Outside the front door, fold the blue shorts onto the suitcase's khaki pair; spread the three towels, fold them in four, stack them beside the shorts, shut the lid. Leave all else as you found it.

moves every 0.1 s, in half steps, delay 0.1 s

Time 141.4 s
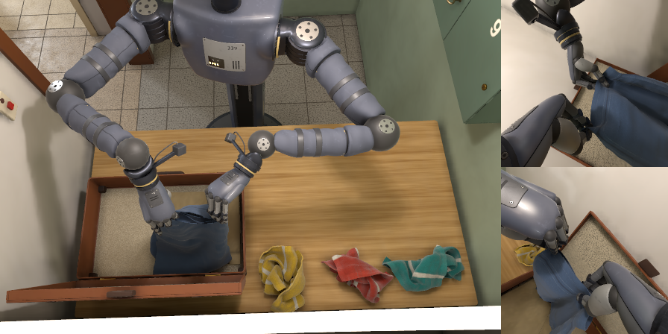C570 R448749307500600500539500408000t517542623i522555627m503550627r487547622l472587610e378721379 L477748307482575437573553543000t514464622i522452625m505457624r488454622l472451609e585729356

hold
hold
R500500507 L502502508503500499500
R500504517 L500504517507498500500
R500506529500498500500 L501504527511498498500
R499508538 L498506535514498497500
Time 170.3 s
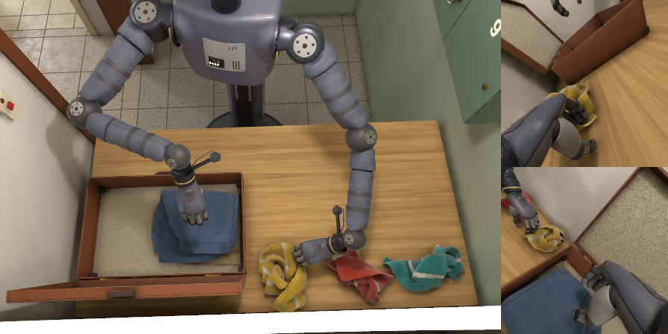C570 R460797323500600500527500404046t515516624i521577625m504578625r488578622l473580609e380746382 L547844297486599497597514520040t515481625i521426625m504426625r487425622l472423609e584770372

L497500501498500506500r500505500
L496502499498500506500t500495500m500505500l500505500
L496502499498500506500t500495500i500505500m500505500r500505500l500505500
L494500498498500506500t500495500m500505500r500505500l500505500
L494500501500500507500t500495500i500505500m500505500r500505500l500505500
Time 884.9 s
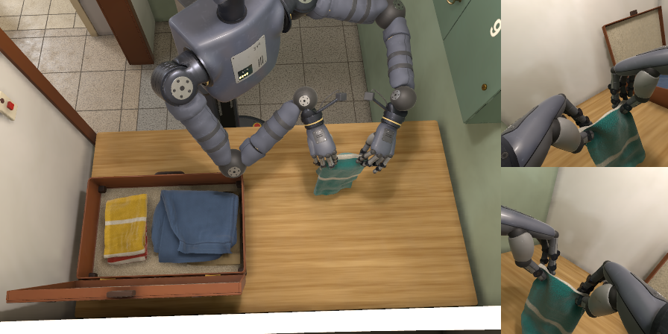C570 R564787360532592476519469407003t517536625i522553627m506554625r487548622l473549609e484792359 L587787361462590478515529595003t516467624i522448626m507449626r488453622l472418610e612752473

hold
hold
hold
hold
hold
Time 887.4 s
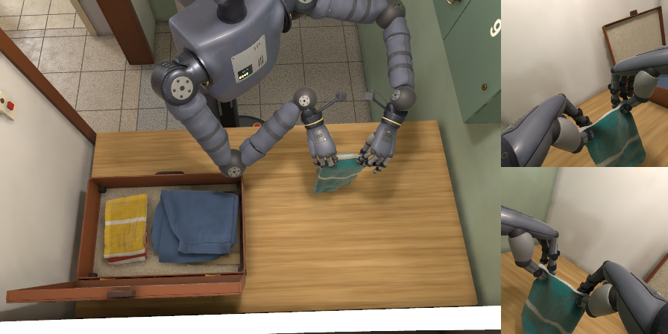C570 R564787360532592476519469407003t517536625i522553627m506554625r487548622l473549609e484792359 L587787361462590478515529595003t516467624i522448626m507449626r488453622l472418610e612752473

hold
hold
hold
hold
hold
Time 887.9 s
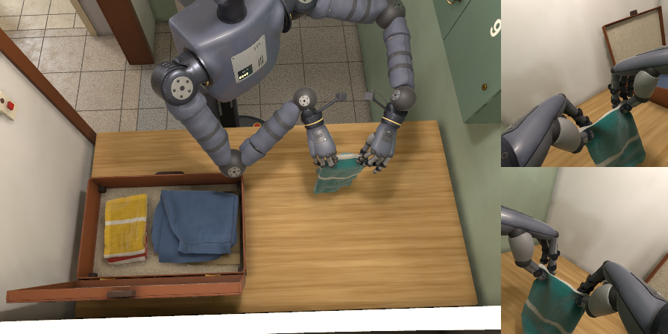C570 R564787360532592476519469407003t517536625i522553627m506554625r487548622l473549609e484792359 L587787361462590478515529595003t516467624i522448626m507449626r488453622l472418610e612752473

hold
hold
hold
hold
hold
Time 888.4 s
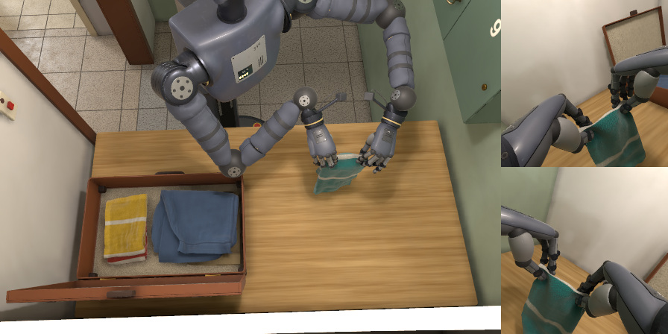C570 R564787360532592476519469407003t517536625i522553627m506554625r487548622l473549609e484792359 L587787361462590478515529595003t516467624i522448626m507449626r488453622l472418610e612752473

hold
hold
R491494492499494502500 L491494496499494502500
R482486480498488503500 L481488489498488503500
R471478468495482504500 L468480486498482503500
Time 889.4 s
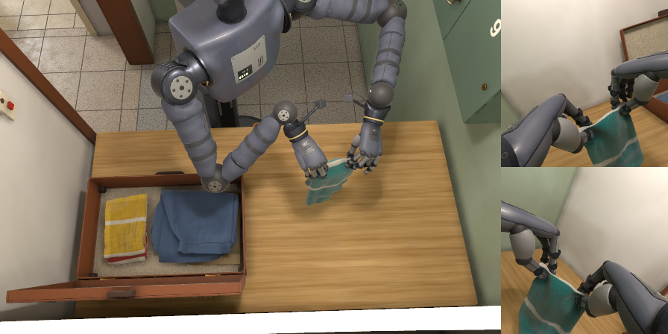C570 R553780348533592478542465416003t518536625i521553627m506554625r487548622l473549609e472790346 L575780355464587466490533594003t515466624i522448626m507449626r487453622l472418610e613750472

R460474459492476504500 L454474479496474507500
R459476460495476504500 L451476479496474507500
R456480461495478504500 L449480480496476507500
R455482463496478502500 L446484480495478504500
R454484464496480502500 L444484479496478502500
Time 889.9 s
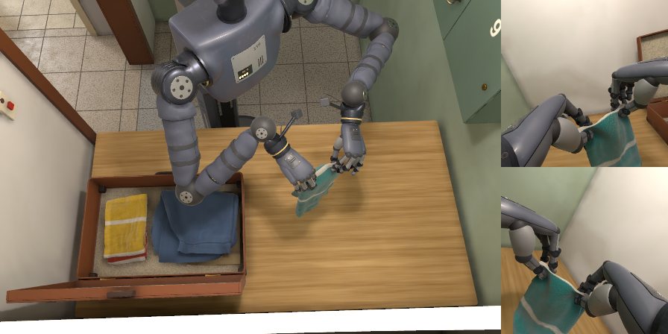C570 R542773337534592480560463430002t519536625i521553627m506553625r487548622l473549609e453784334 L561773349467583454467536588003t515466624i522448626m507448626r487452622l472418610e608761463

R454486464496480502500 L441484480498478503500e468540433
R454488464498480503500 L439486480497480505500t507456475e463536429
R454486464498480503500t503545473 L439486480495480504500
R453486466497480501500e402444487 L441486480495480504500
R453486466497480501500 L441486480498480503500
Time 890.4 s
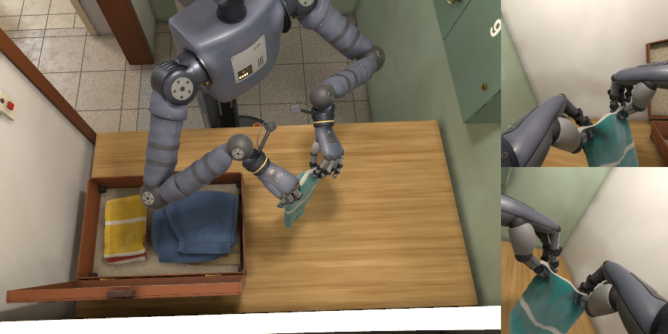C570 R530769328535592484573462443002t520536625i521553627m506553625r487548622l473549609e430775328 L546769343474579445450537578003t514466624i522448626m507447627r487452622l472418610e599772445

R454486464496480502500 L439488480498480503500
R454486464496480502500 L439486480496480502500m498516491
R453486466498480503500 L440488481496480502500e436510428
R457486466498480503500 L442486482498480503500e437504433
R466488472497484501500 L454488486498484503500e444502448
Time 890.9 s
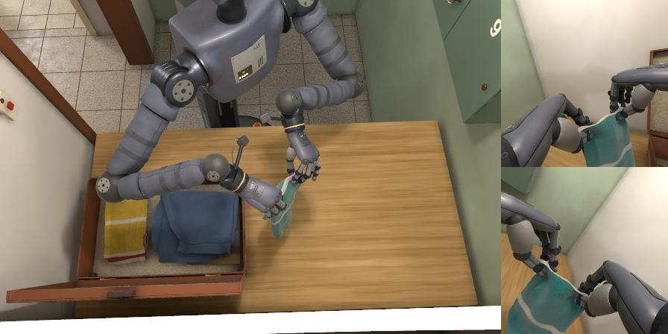C570 R517766318536593488583463459002t521536625i521553627m506552625r487548622l473549609e405756329 L530766337482577439435538566003t513466624i522448626m505447627r487452622l472418610e582779424

R476492479497488501500 L466492489498488503500t508456475e459502465
R488496489 L483496496
hold
R501502498
hold
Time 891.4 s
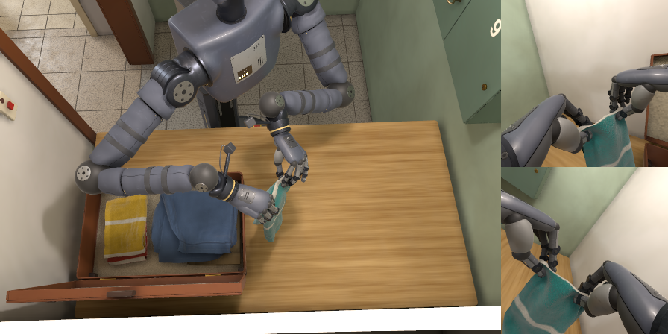C570 R513764315536593489586462466002t521536625i521553627m506552625r488547622l473549609e395743331 L524764335486576437429537560003t513465624i522448626m505447627r487452622l472418610e573779416

L502500501
hold
hold
Re502512501
Re509538504
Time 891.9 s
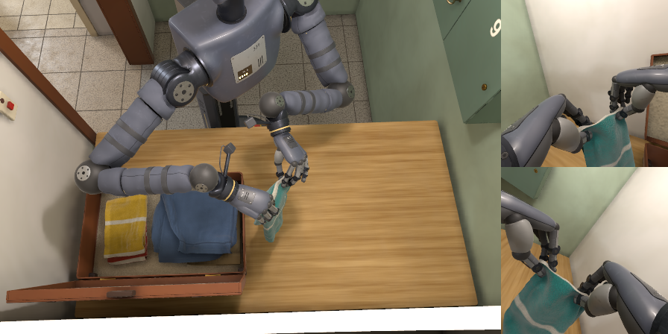C570 R513764315536593489586462466002t521536625i521553627m506552625r488547622l473549609e395743331 L524764335486576437429537560003t513465624i522448626m505447627r487452622l472418610e573779416

Re516564508
Re524578511
Re532582514
Re539584517
Re544584520
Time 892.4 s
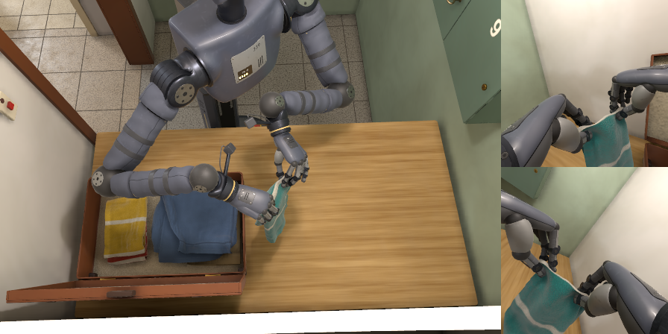C570 R513764315536593489586462466002t521536625i521553627m506552625r488547622l473549609e400758333 L524764335486576437429537560003t513465624i522448626m505447627r487452622l472418610e573779416

Re552582523
Re559578523
Re564574524
Re570568525
Re573562528
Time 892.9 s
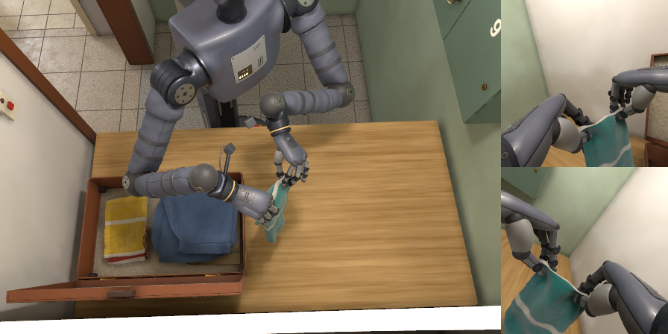C570 R513764315537592490586462466002t521536625i521553627m506552625r488547622l473549609e414779340 L524764335486576437429537560003t513465624i522448626m505447627r487452622l472418610e573779416

Re570550525
hold
R500500500
hold
hold
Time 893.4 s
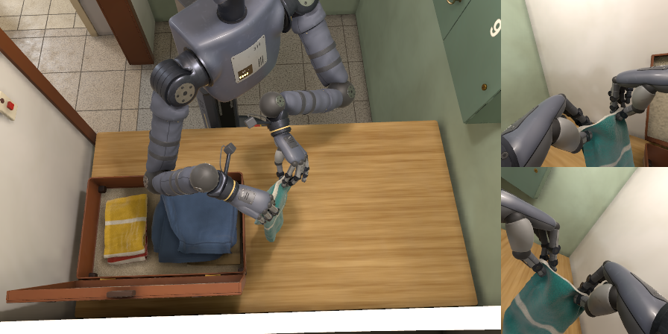C570 R513764315536593489586462466002t521536625i521553627m506552625r488547622l473549609e426789345 L524764335486576437429537560003t513465624i522448626m505447627r487452622l472418610e573779416

hold
hold
B500500498
B500500492
B499500483
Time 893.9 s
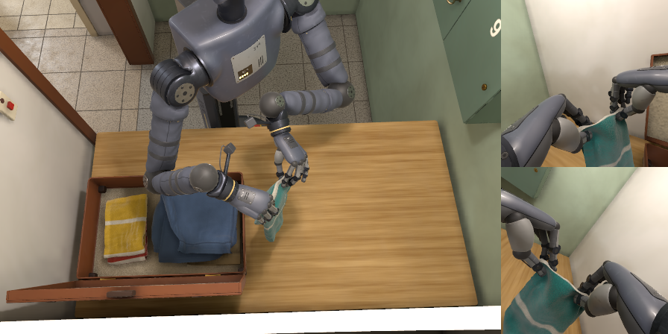C570 R513764315536593489586462466002t521536625i521553627m506552625r488547622l473549609e426789345 L524764335485576437430537561003t513465624i522448626m505447627r487452622l472418610e573779416

B499500474
B498500465
L499500502 B498500457
R498500499 Lm500517491 B498500450
B498500443
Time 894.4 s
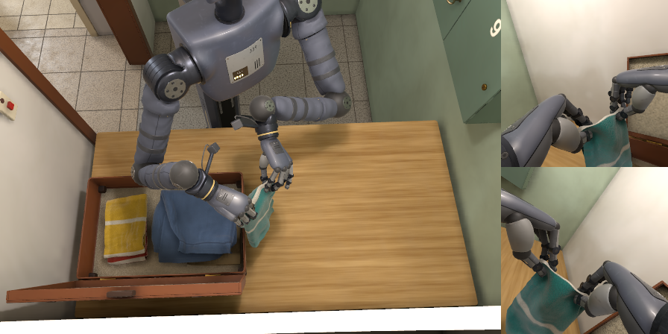C570 R496764312535593485581462456002t520536625i521553627m506553625r487547622l473549609e416789351 L509764331478576439438537569003t513465624i522448626m505447627r487452622l472418610e569779406

R498500499 B497500437
R497498501 L499498502 B497500431
B497500427
B496500423
R500500500 B496500421
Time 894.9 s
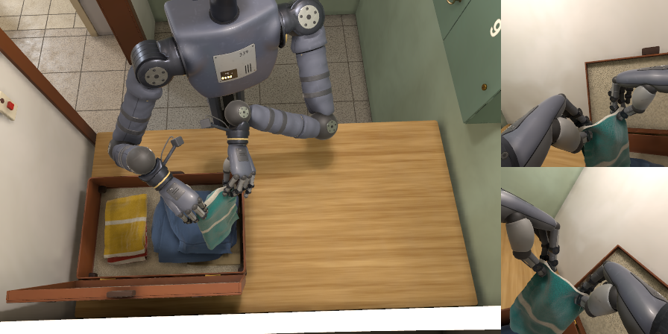C570 R462764314530593477568462437002t520536625i521553627m506553625r487548622l473549609e395789371 L479764328463576446457537582003t513466624i522448626m503447627r487452622l472418610e557779387

B496500418
B497500417
B497500417
L502500501 B496500419
B496500421
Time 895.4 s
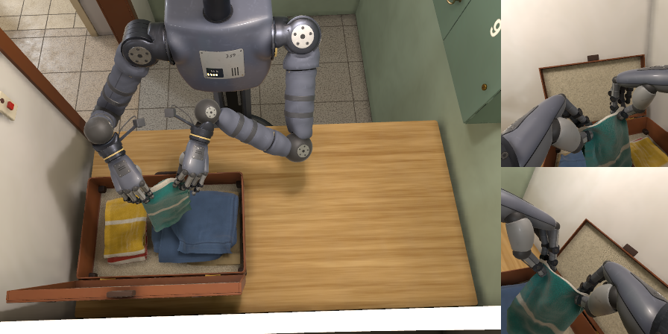C570 R423764327521593469545462419002t519536625i521553627m506554625r487548622l473549609e376789401 L444764335449576460484537592003t514466624i521449626m503448627r487453622l472418610e536779368

B497500424
B497500428
Rt504545473 B497500433
B497500439
B497500445
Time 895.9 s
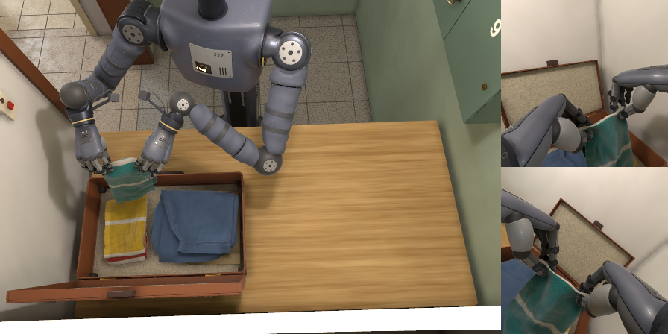C570 R393764348512593464522462410002t518536625i521553627m506554626r487548622l473549609e368789433 L416764350440576476510537592003t515466624i521449626m503448626r487453622l472418610e512779357

B497500452
L504498501 B498500460
R501500498 B499500468
R502500497 L502500497 B499500477
L502500497 B499500486
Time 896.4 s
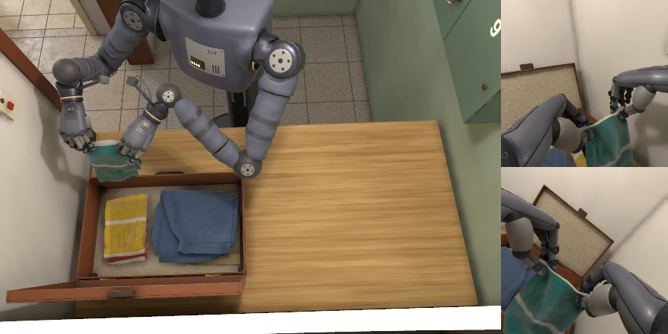C570 R379764364506593463507462408002t517536625i522553627m506554626r487548622l473549609e368789453 L402764362437576485524537590002t515466624i521449626m503449626r487453622l472418610e497779353

R502500497 L504500498
hold
hold
R500500500
hold
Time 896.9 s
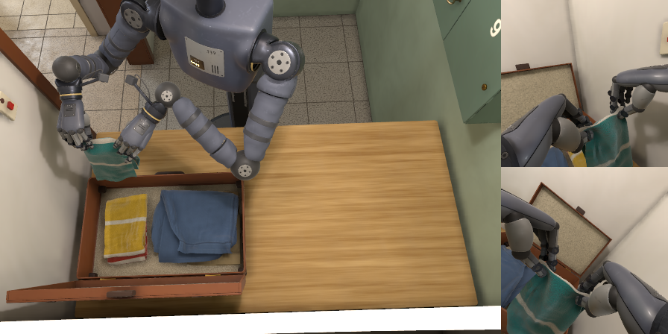C570 R378764365506593463506462408002t517536625i522553627m506554626r487548622l473549609e368789456 L401764363436576486525537589002t515466624i521449626m503449626r487453622l472418610e495779353

hold
hold
hold
hold
hold
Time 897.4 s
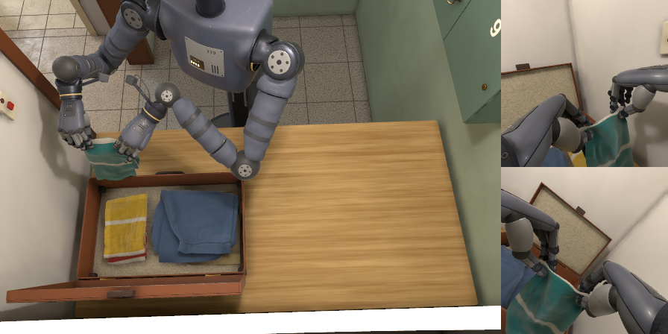C570 R378764365506593463506462408002t517536625i522553626m506554626r487548622l473549609e368789456 L401764363437576486525537589002t515466624i521449626m503449626r487453622l472418610e495779353

hold
hold
hold
hold
hold
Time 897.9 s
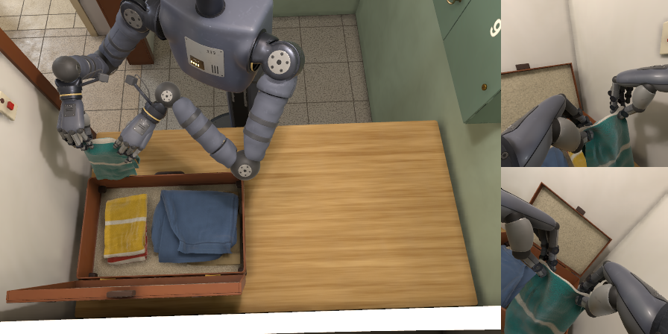C570 R378764365506593463506462408002t517536625i522553626m506554626r487548622l473549609e368789456 L401764363437576486525537589002t515466624i521449626m503449626r487453622l472418610e495779353

hold
hold
hold
hold
hold
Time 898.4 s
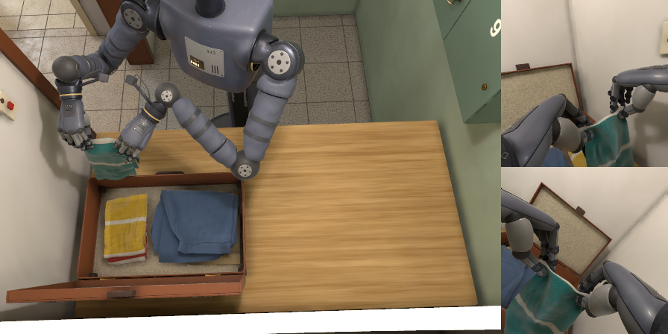C570 R378764365506593463506462408002t517536625i522553626m506554626r487548622l473549609e368789456 L401764363437576486525537589002t515466624i521449626m503449626r487453622l472418610e495779353

hold
hold
hold
R498502506504502501500 L499502504506502499500
R498504513512504501500 L498504511511504495500
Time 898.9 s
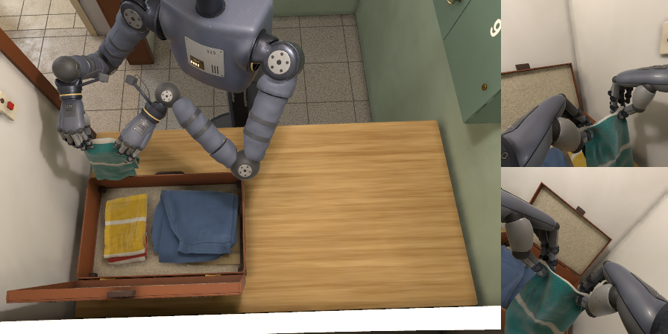C570 R378764365506593463506463407002t517536625i522553626m506554626r487548622l473549609e368789456 L401764363437576487525537589002t515466624i521449626m503449626r487453622l472418610e495779353

R497504522519508501500 L495504518516506494500
R494506530523510498500 L494506523522508493500
R493508532526510498500 L493510524524510492500
R493510532527508499500 L493510524524510492500e488492499
R494510530526508501500e467464506 L493510522523508491500e491480484
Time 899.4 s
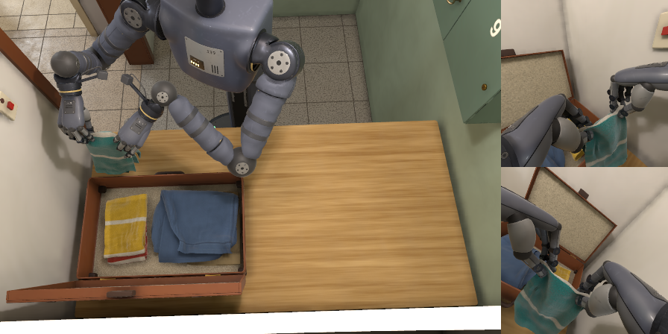C570 R377766373504598481498481402002t517536625i521553626m506554626r487548622l473549609e363785456 L399767370441581505534518592002t515466624i521449626m503449626r487453622l472418610e492781356

R495512528526510501500e462456518 L494512520523508491500e493476481
R496518524522508500500e463456526 L495518518520508492500e500482483
R497526519517506500500e473464530 L497524515517506492500e504496493
R497534515513502499500e490484529 L499532512512502496500e509512504
R499538509508500498500 L500538507507500497500
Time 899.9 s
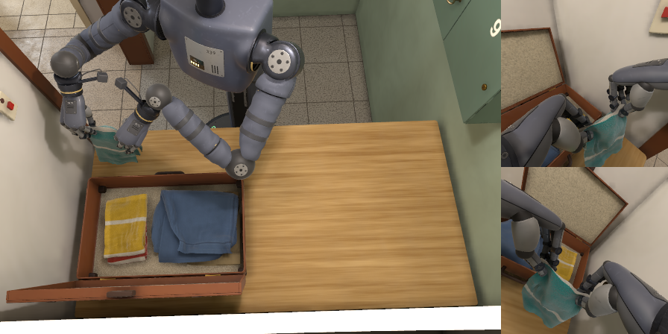C570 R375772380504600501492501400002t517536625i521552626m506554625r487549622l473549609e354775461 L398772375448582524540499592002t515466624i521449626m503449626r487453622l472418610e491777353

R499542504506500499500 L502544504505500496500
R501542503504500501500 L502542501507500497500
R501536496504498501500 L502536497
R499528487 L502530489500498500500
R500518476497496501500 L503520478497496501500
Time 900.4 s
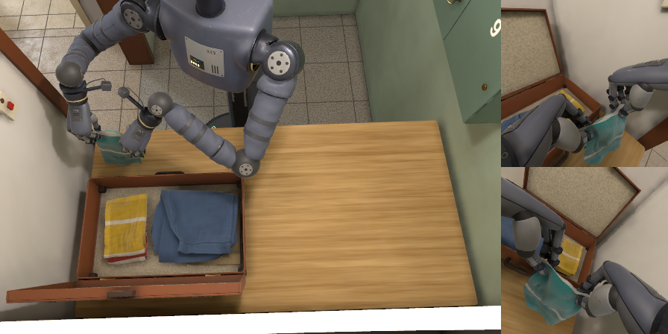C570 R375782380504600505493506400002t517536625i521552626m506554625r487549622l473549609e357777466 L398782376449582527539494592002t515466624i521449626m503449626r487453622l472418610e495782355

R499510466494494501500 L503510471494494501500
R501504460492492502500 L503504463492492502500
R500502457492492502500 L504502462493492503500
R499500456493492500500 L504500462493492503500e515494488
R500500454493492500500 L503502463492492502500e513492487
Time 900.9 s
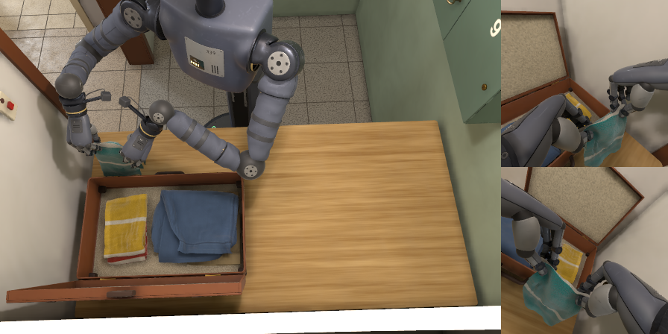C570 R375785370504600500499500400002t517536625i521552626m506554625r487549622l473549609e358779461 L398785367446582520534500594002t515466624i522449626m503449626r487453622l472418610e499782354

R501502455492492502500 L502502461491492503500
R500502457490492500500 L502502461492492504500
R499502456493492500500 L503502463493492503500
R499502456494494501500 L503504463494492501500
R501504455494494501500 L502504461497492501500
